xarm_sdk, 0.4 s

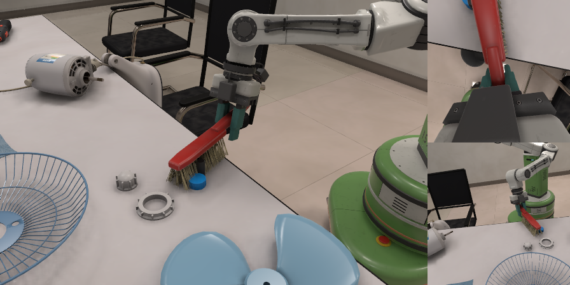R 580 380 34, 13 29 -95, 91 -40 0, 26. Camera 488 1099 469, 14 -83 -54, -99 -17 0
arm.set_servo_cartesian([580.4, 379.9, 33.8, -180.0, -18.2, 66.2])
arm.set_gripper_position(236)

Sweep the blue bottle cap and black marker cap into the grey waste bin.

arm.set_servo_cartesian([533.0, 401.9, 34.3, -179.7, -18.3, 70.0])
arm.set_gripper_position(0)
